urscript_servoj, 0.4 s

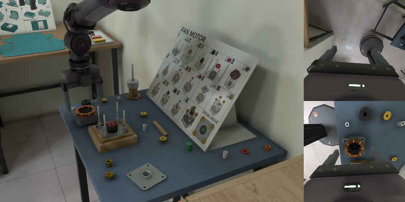R joints 84 29 -114 114 -68 -15 91, 345 -88 67, 0 0 -100, 99 -14 0, 100. L joints -9 123 5 111 -72 28 120, 401 425 309, 0 0 -100, 0 -100 0, 110. Torso joints 815. Base. Camera -92 -925 546, 59 67 -46, 75 -66 0
servoj([1.4674, 0.5021, -1.9843, 1.9891, -1.1786, -0.2699, 1.5949]) # right
rq_move(24) # right
servoj([-0.1547, 2.1477, 0.0790, 1.9409, -1.2491, 0.4902, 2.0915]) # left
rq_move(0) # left
set_torso([0.815])
set_base([0.000, 0.000, 0.0000])

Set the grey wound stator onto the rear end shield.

servoj([1.3850, 0.4847, -2.0274, 1.9061, -1.0979, -0.3352, 1.5225]) # right
set_base([0.000, 0.000, -0.0002])
